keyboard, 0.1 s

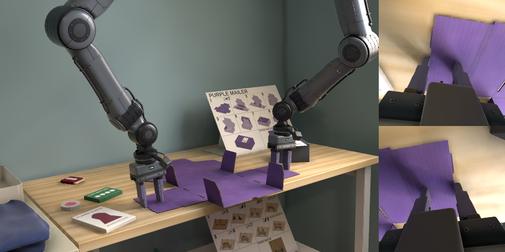R 313 435 1511, -7 100 -4, 84 8 54, 46. L -131 435 1219, 6 100 4, 83 -7 55, 45. Base. Camera 450, -1 17 98, 100 4 0

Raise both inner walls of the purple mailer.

R> a1 r6 x2 L> d1 r6 w1 x2
